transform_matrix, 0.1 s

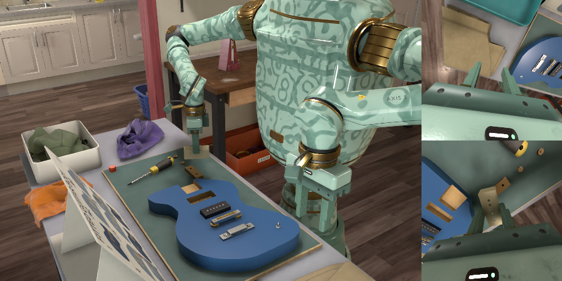R 277 -248 129, 0 0 -100, -48 -88 0, 33. L 354 360 264, 0 0 -100, 9 -100 0, 46. Base. Camera 818 800 733, -44 -78 -44, -86 51 -3
right matrix: 0.878 -0.478 0.000 0.277 -0.478 -0.878 -0.003 -0.248 0.002 0.002 -1.000 0.129; gripper: 0.033
left matrix: 0.996 0.093 0.002 0.354 0.093 -0.996 0.002 0.360 0.002 -0.002 -1.000 0.264; gripper: 0.046
base: 0.000 0.000 0.000

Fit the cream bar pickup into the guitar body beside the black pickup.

right matrix: 0.936 -0.352 -0.001 0.299 -0.352 -0.936 0.005 -0.202 -0.003 -0.005 -1.000 0.129; gripper: 0.023
left matrix: 0.996 0.093 0.002 0.354 0.093 -0.996 0.001 0.360 0.002 -0.001 -1.000 0.264
